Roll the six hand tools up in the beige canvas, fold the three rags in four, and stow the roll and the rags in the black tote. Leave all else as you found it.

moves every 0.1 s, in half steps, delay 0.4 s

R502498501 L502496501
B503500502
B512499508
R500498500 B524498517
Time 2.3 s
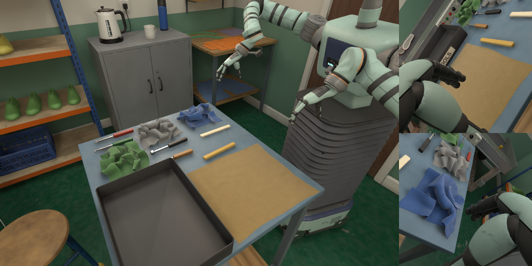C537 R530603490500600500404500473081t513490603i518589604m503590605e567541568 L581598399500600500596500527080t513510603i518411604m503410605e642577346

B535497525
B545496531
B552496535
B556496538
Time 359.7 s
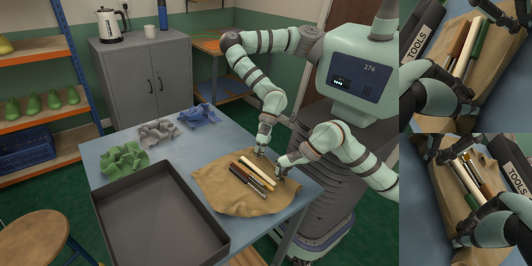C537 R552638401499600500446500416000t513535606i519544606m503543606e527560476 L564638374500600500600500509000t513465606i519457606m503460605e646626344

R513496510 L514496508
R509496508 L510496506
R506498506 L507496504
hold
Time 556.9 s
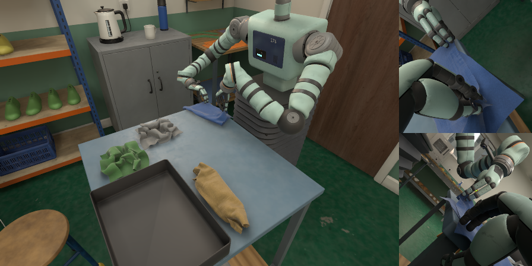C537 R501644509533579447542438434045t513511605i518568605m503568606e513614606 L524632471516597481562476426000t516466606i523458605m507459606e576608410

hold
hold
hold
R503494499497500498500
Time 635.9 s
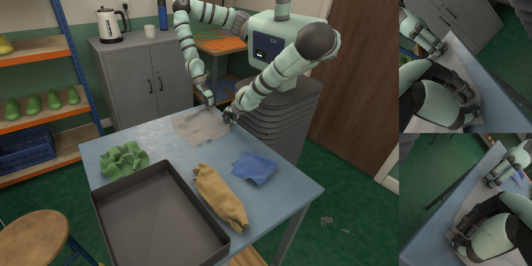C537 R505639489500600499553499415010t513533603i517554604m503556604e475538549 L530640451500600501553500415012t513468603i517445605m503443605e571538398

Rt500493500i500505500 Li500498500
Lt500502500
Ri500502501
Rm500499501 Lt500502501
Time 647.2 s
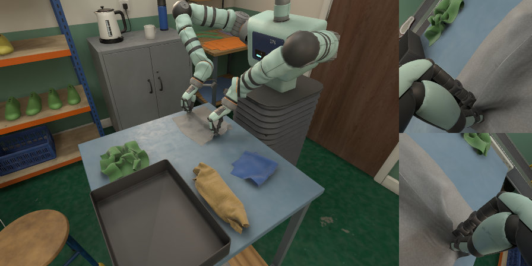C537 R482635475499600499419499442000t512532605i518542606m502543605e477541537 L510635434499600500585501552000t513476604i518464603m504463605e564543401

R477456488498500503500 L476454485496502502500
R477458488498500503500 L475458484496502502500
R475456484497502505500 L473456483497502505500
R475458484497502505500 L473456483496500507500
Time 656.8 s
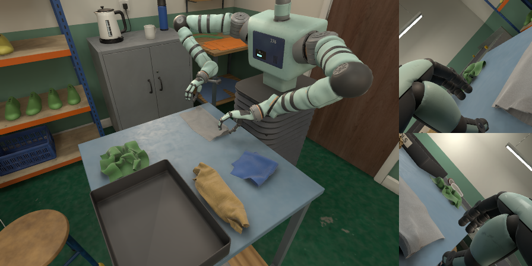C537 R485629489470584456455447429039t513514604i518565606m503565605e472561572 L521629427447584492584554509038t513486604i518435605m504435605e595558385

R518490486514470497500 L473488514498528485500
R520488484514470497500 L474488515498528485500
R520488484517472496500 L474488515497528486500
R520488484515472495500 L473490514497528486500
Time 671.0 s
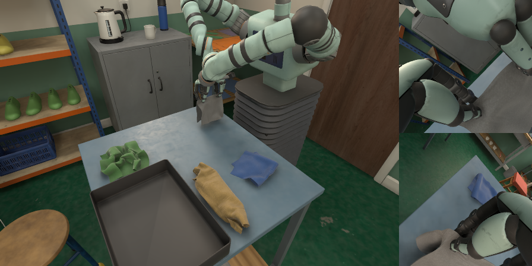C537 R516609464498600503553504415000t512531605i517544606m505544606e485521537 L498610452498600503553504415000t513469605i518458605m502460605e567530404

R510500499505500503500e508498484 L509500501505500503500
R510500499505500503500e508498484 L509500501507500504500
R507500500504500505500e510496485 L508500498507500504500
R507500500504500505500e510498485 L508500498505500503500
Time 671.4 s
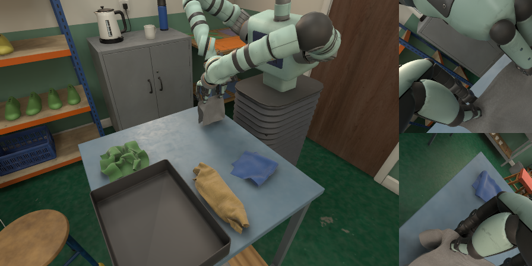C537 R517610463496600508553509415000t512531605i517544606m505544606e487519534 L499610452495600507553509416000t513469605i518458605m502460605e569533401

R509500501507500504500 L507500500505500503500
R510500499507500504500 L507500500505500503500
R509502496505500503500 L508502498505500503500
R509502496505500503500 L509502496505500503500
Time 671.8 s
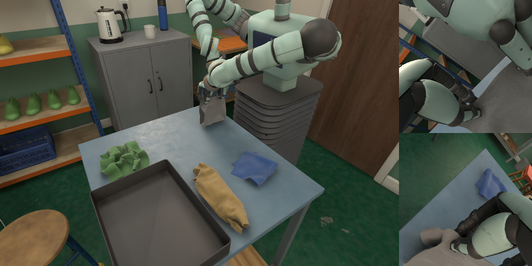C537 R518611463493599511552514416000t512531605i517544606m505544606e490517530 L501611452493599512553514416000t513469605i518458605m502460605e572536398

R511504497505500503500 L509502496505500503500
R511504497503500502500 L509502496505500503500
R509504496503500502500 L510504495505500503500
R509504496503500502500 L510504495505500503500
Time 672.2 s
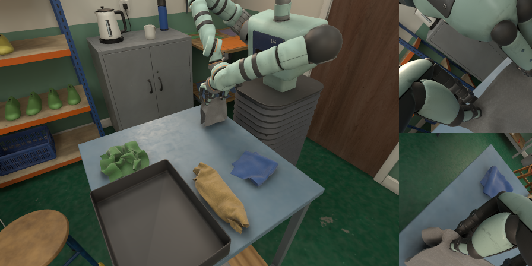C537 R520612462490598516552519417000t512531605i517544605m505544606e493516527 L502612451490598516552519417000t513469605i518458605m502460605e574539395

R512504496505500503500 L510504495
R510504495505500503500 L510506495503500502500
R511506493503500502500 L510506495505500503500
R511506493503500502500 L511506493
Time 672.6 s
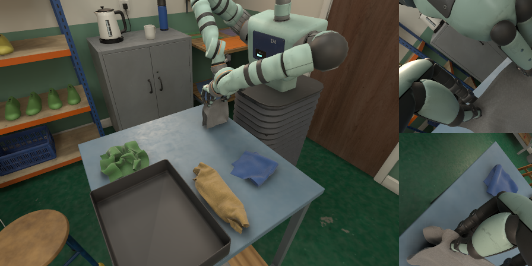C537 R521613461488597520552523417000t512531605i517543605m505544606e495516523 L504613450488597520552523418000t513469605i518458605m502460605e578543393

R511506493502500504500 L511506493503500502500
R510506495502500504500 L510506495503500502500
R510506495 L509506494503500502500
R511506493502500501500 L510506492503500502500
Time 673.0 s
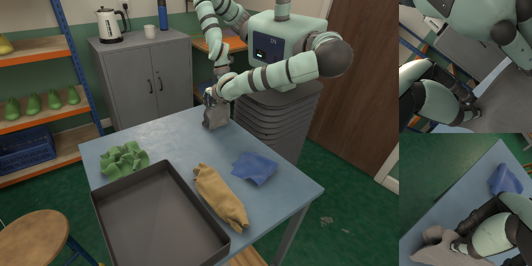C537 R524615459486596523551527418000t512531605i517543605m505544606e498516518 L506615448486596523551527419000t513469605i518458605m502460605e581546391

R510506492503500502500 L510506492503500502500
R509506494 L507506493
R509508494502500501500 L507506493502500501500
R509508494502500501500 L507506493
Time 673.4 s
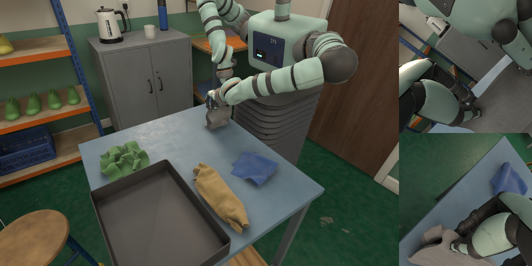C537 R526617457484596525551529419000t512531605i517543605m505544606e501517514 L508617446484595526551530419000t513469605i518458605m502460605e584549389

R510506492502500501500 L508506491502500501500
R508506491502500501500 L508506491502500504500
R507506493502500501500 L507506493
R509506494502500501500 L507506493502500501500
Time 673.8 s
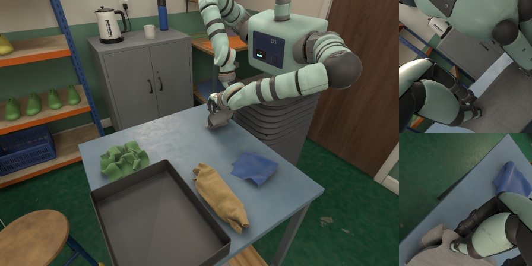C537 R527619455483595527550532420000t512531605i517543605m505544606e503519511 L510619444483595527551532420000t513469605i518458605m502460605e587552387

R509506494502500501500 L507506493
R507508493 L508506491502500501500
R507508493501500503500 L508508491
R508506491 L507506493502500501500
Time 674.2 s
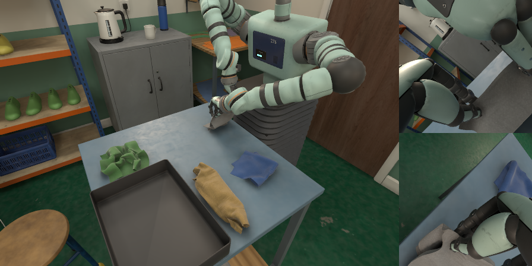C537 R529621453482594529550534420000t512531605i517543605m505544606e505521508 L512621442482594529550534420000t513469605i518458605m502460605e590555386

R508506491502500501500 L507506493
R507506493502500501500 L508506491502500501500
R506506494502500501500 L507506493
R507506493 L507506493502500501500
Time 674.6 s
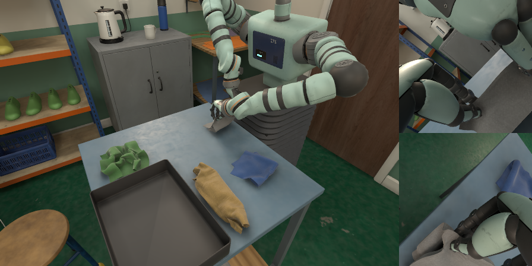C537 R531623450481594530550535421000t512531605i517543605m505544606e508523504 L513623439481593530550536421000t513469605i518458605m502460605e593558385

R507504497 L505502496
hold
hold
hold
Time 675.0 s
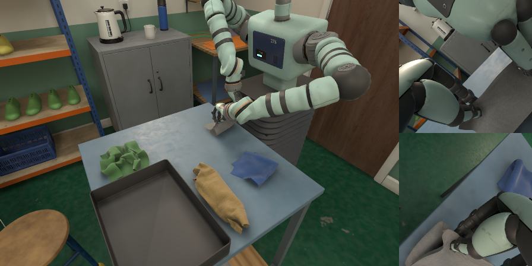C537 R532625448481593531550537421000t512531605i517543605m505544606e509525502 L515625437481593531549537421000t513469605i518458605m502460605e594560385

L499498502
hold
Lm502509495
R501496506
L501496503
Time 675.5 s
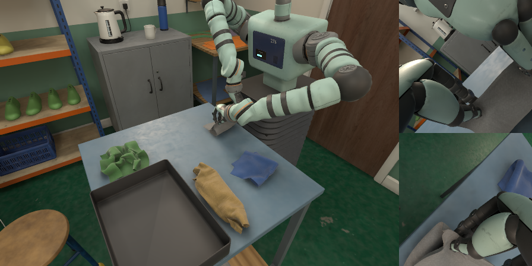C537 R532626448481593531550537421000t512531605i517543605m505544606e509526501 L515626436480593532549537421000t513469605i518458605m502460605e595561385

hold
hold
hold
hold
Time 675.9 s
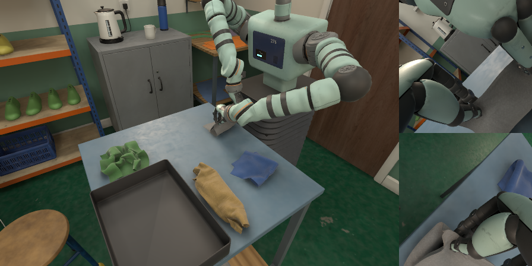C537 R532625448481593531550537421000t512531605i517543605m505544606e509526501 L515626436480593532549537422000t513469605i518458605m504460605e595561385

Re479520503
R502498504502500501500e455540512
Re442556518 Le497504501
R501498503e440570521
Re444578522
Re450584523
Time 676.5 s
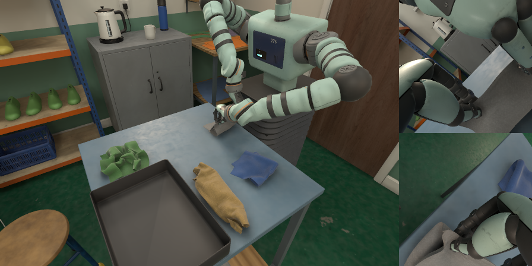C537 R533625448480593532550538422000t511531605i517543605m505544606e505529503 L515626436480593532549537422000t513469605i518458605m505460605e595560385

Re458590521
Re468592520
Re479596518
Re489598517
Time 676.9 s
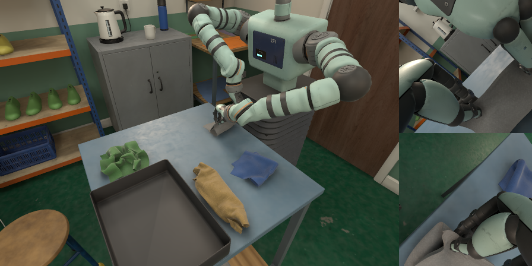C537 R532626448480593532550538422000t511531605i517543605m505544606e496540506 L515626436481593532549537422000t513469605i518459605m505460605e595561385

Re499596513
R502498501e507566504 L503498499502500501500
R504498498502502504500e511526493 L505498496503500502500
R508498495504502505500e515502483 L506498494505500503500
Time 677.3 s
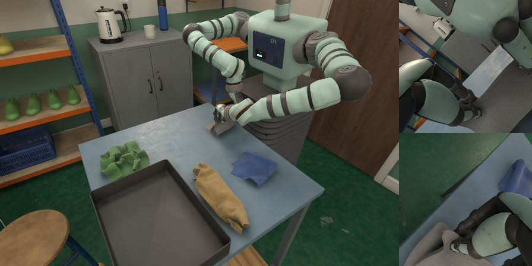C537 R532625448480593532550538422000t511531605i517543605m505544606e489560510 L515626436480593532549537422000t513469605i518459605m505460605e595561385

R509500494505500503500 L507498493507500504500
R507498493505500503500 L505498492504500505500
R506498494505500503500 L504498493504500505500
R506498494505500503500 L506500494505500503500
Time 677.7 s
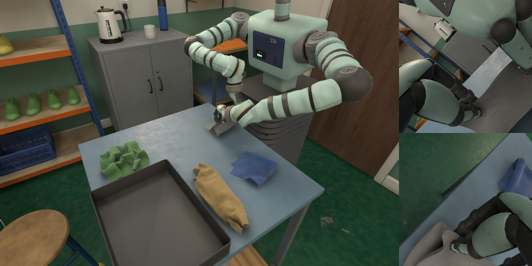C537 R533626447479592533548539422000t512531605i517543605m505544606e489573511 L515626436479592534549539422000t513469605i518459605m505460605e596561385

R508498495505500503500 L506500494505500503500
R508500495505500503500 L507498493505500503500
R509500494505500503500 L507498493505500503500
R507500493504500505500 L504500493505500503500
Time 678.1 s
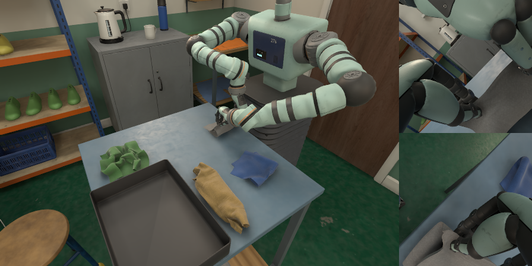C537 R534626445477590537548544424000t511531605i517543605m505544606e492572508 L517626434476590537548544424000t513469605i518459605m505460605e599564384

R506500494504500505500 L504500493505500503500
R508500495505500503500 L506500494505500503500
R508500495503500502500 L506500494
R509502494503500502500 L506502494503502502500
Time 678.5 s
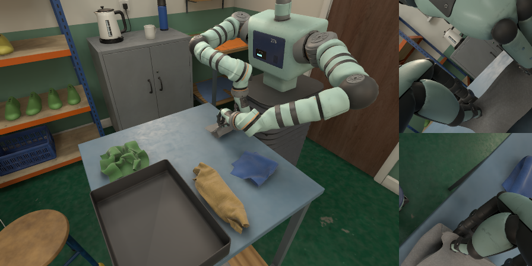C537 R535626443475588541546548426000t511531605i517543605m505544606e496571504 L518626432474588541547548426000t513469605i518459605m505460605e601566384

R507502493503500502500 L507502493503502502500
R507504493 L505504492503500502500
R506504494502500501500 L506504494
R508504495502500501500 L506504494502500501500
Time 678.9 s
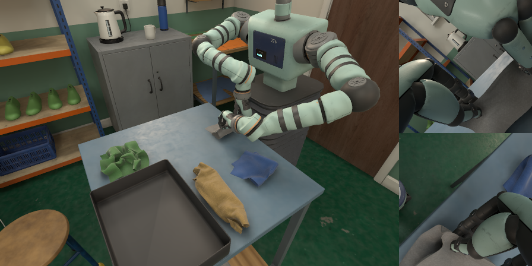C537 R536627441473586544545552427000t511531605i517543605m505544606e499570501 L519627430473586544546552427000t513469605i518459605m505460605e603568384

R509506494502500501500 L507506493
R507506493 L507506493501500503500
R507506493501500503500 L505506492
R507506493 L505506492
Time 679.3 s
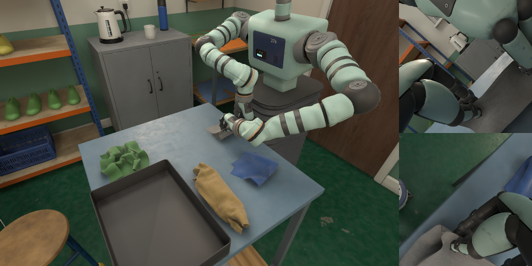C537 R538629439472584546545554429000t511531605i517543605m505544606e502570498 L520629428472584546545554429000t513469605i518459605m505460605e604570384

R509506494 L507506493502500501500
R509508494500500500500e516496489 L507506493
R509508494e517492487 L507506493
R507506493e517496487 L505506492
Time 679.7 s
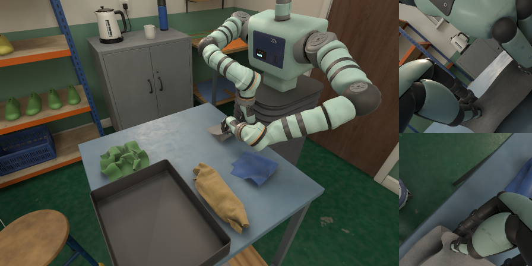C537 R539631437471583547544555429000t511531605i517543605m505544606e505571496 L522631426471583547544555429000t513469605i518459605m505460605e605572384

R506506494500500500500e516498489 L504506493500500500500
R508506495e516498489 L506506494
R509506494e518500490 L507506493
R507506493e518502490 L505506492
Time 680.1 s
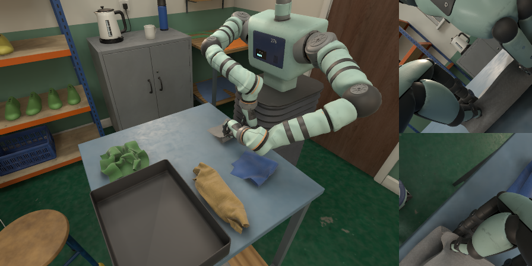C537 R540633435470583547544555429000t511531605i517543605m505544606e509570494 L523633423470583547544556430000t513469605i518459605m505460605e606573384

R506506494 L504506493
R508508495 L506506494
R508506495 L506506494
R507504497 L505504496
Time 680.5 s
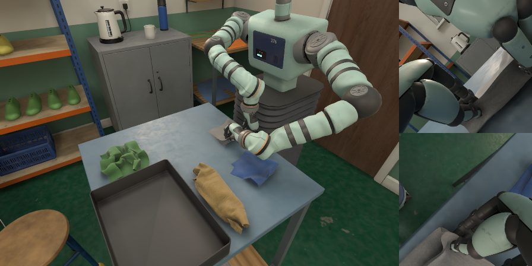C537 R542635432470583547544556430000t511531605i517543605m505544606e513569492 L524635421470583548544556430000t513469605i518459605m505460605e607574385

hold
hold
R500494504 L499494502
R500490504t504527487i499486493m499493495 L499490502t503474488i498515492m499506496
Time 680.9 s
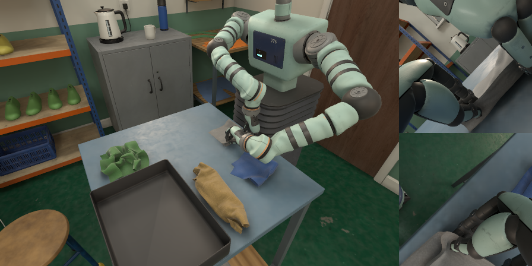C537 R543637431470583547544556430000t511531605i517543605m505544606e515570491 L526637419470583548544556430000t513469605i518459605m505460605e607575385

R501490503t502509495i500500498m499504498 L499488502498500499500t501491495i499498499m499494499
R501490503498500499500t502492499i500515500m499513499 L501488503497500498500t500508499i500485500m500482501
R501488506497500498500t502486500i501517500m499515500 L501490503497500498500t500514500i500484500m500484501
R500490504495500497500t501484501i500516500m499513501 L500490504497500498500t500516501i500483500m501485501
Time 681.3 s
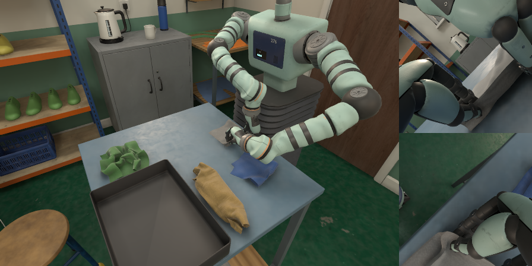C537 R543637431470583547544556430000t511531605i517543605m505544606e515570491 L526637419470583548544556430000t513469605i518459605m504460605e607575385

R500494504493502496500t500492500i500507500m500506500 L500492504493500496500t500509501i500492500m500493500
R501494503492502495500 L501494503492500495500t500503500m500497500
R504494498492500495500i500499500 L504494498492500495500
R506494494490500494500 L506492494490500494500
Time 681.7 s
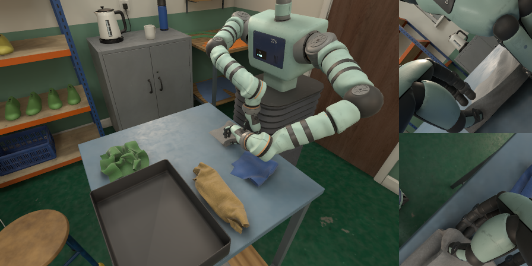C537 R543635431471584546545554429022t513523604i518557605m504557605e514569491 L525635419472584546545554429020t513477604i518444605m503444605e608573384

R507492493488500493500e490498505 L509492494488500493500
R507490493488500493500e491494504 L508490491488500493500
R507486493488500493500 L508486491488500493500
R507482493488500493500 L507482493488500493500
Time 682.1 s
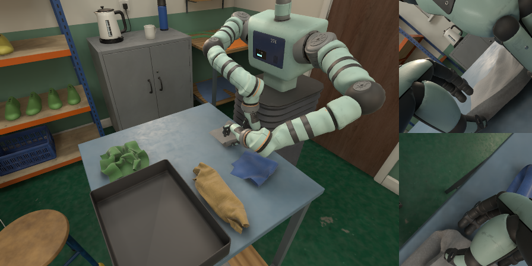C537 R544635430475588540546548425031t513518604i518561605m504561605e511570493 L526635418475588541547548426031t513482604i518439605m503439605e607570384

R506480494488500493500 L506478494487500494500
R505476496488500493500 L505476496488500493500
R502472501488500493500e482508514 L503470499488502493500
R500470504490500494500 L500470504490502494500
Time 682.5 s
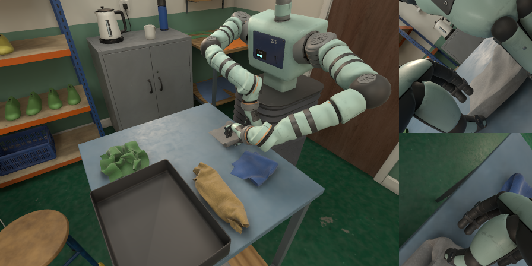C537 R545633427480593532549538421031t513518604i518561605m504561605e508570494 L528633416480592532549538422031t513482604i518439605m503439605e608565384

R500480504493500496500 L500480504493500496500
hold
hold
hold
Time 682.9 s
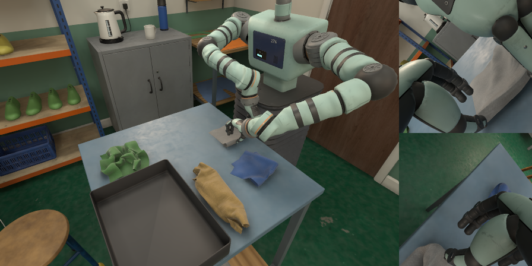C537 R546628426485596524551528419031t513518604i518561605m504561605e505570497 L529628414485596524551528419031t513482604i518439605m503439605e609559384

hold
L500496504
L499496506
hold
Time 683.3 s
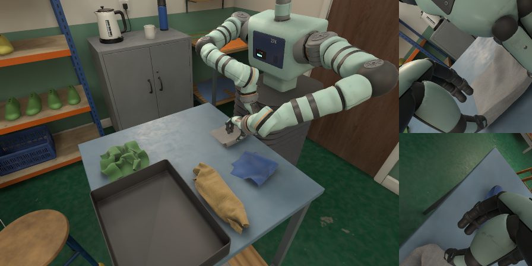C537 R546626426487597522551526418031t513518604i518561605m504561605e503570498 L529627414486597522551526418031t513482604i518439605m503439605e608557384

hold
L501496503
hold
R500496504t500496500i500504500m500504500 Lt500503500i500498500m500498500
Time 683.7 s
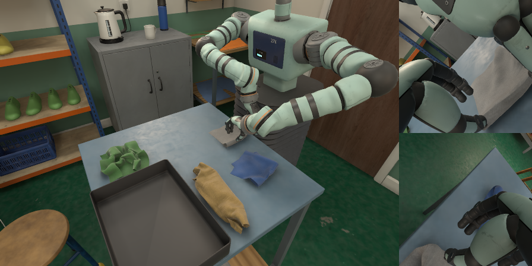C537 R546626426487597522551526418031t513518604i518561605m504561605e503570498 L528627415486597522551526418031t513482604i518439605m503439605e608557384

R493492507496500500500 L498492503498498499500t500504500i500497500m500496500
R485488512494502499500 L492488505498496499500i500497500
R475482517492502495500 L487482506497492498500
R466476524490502494500 L481476507495488497500
R458472530486502491500 L476470508495486497500
R450468535483504489500 L470466507493484496500
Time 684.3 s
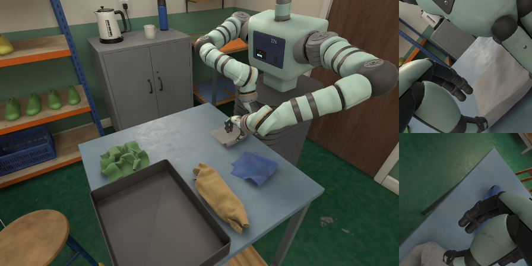C537 R545626427487597520551524418037t513515604i518564605m504564605e502570499 L528626415486597522552526419036t513485604i518437605m503436606e608556384

R443470535483506489500 L465468507495480497500
R437476533484510492500 L463476503498476499500
R433486531484512492500 L461484499501474503500
R431492527485514493500 L457492497501472506500
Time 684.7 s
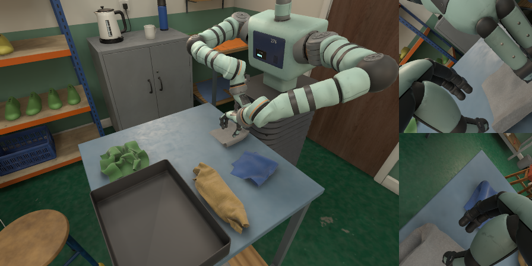C537 R537621431493599511551513415038t513514604i518565605m504565605e492571507 L523621415487598517560521423038t513486604i518436605m503435606e607553384

R429496526486516496500 L454496495503470507500
R429498526484518495500e482532567 L454496495503470507500
R428498528484518495500e489544566 L454496497502470508500
R428498528484518495500e497550562 L454498497502468508500
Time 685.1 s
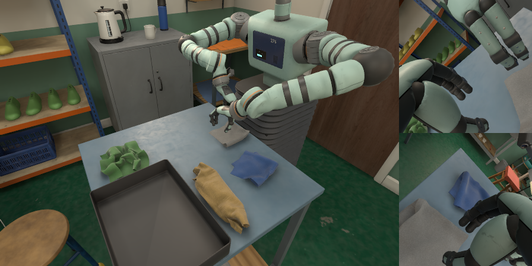C537 R523617438500600498544499410038t513514604i518565605m504565605e482575523 L514617415484598513573521435038t513486604i518435605m503435606e603549385

R429498526484518495500e502548558 L455498496503468507500
R429498526486516496500e502536553 L453496496503470507500
R429500526486516496500e501526550 L453498496503470507500
R431500523484518495500e502520546 L455498496502470508500
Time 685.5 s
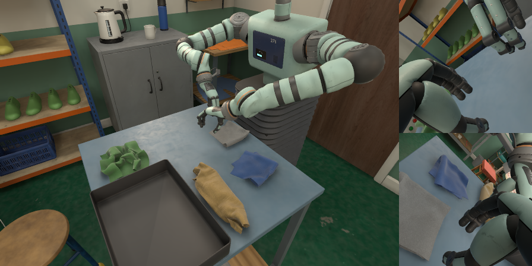C537 R507617443503599487531486406038t513514604i518565605m504565605e477582538 L503617413476597511585526454038t513486604i518435605m503435606e597548386

R432500514485518498500e505518534 L457498494502468508500
R434502503487518499500 L456502491500468507500e441486529
R436506493488518500500 L457506490497468508500e450504523
R440510483490516501500 L461510487497468508500e450512523
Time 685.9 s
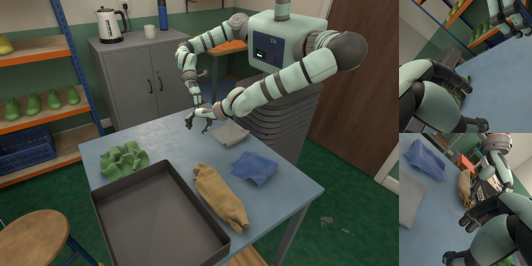C537 R491617448504597475518475405038t513514604i518565605m504565605e477590551 L492617412469595508592532476038t513486604i518435605m503435606e587542389

R441508477489516503500 L461510487496468510500e453516522
R443510478489518503500 L460510489496470510500e454526521
R441510477489518503500 L459512491497470508500e457532520
R439508476489518503500 L459510491498468511500e459538519
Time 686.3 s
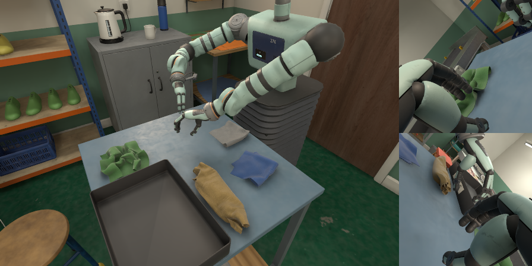C537 R475618447502594465505465406038t513514604i518565605m504565605e478594556 L482618409463593500593537499038t513486604i518435605m503435606e575538395

R442510476489518503500 L460510489496468510500e463546517
R444510477490516501500 L460510489497468508500e462552519
R446508478490516501500 L462512488499470509500e461546525
R447508479489516503500 L464510489497472508500
